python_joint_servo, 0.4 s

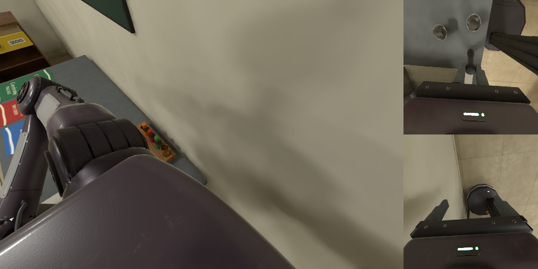R joints 41 130 -85 134 -44 -1 5, 154 -467 251, 0 0 -100, -100 0 0, 110. L joints -25 79 -121 125 68 -27 53, -139 302 157, 0 0 -100, 1 -100 0, 22. Torso joints 901. Base. Head 48 54. Camera 99 54 803, 40 44 -81, 74 -67 0
right.servo_j([0.711, 2.277, -1.485, 2.343, -0.776, -0.011, 0.089])
right.gripper.move(0.110)
left.servo_j([-0.437, 1.375, -2.118, 2.190, 1.186, -0.474, 0.918])
left.gripper.move(0.022)
torso.move(0.901)
base.move(0.000, 0.000, 0.000)
head.move(0.830, 0.940)

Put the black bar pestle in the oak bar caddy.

left.servo_j([-0.435, 1.607, -2.125, 2.312, 1.103, -0.357, 0.948])
left.gripper.move(0.014)
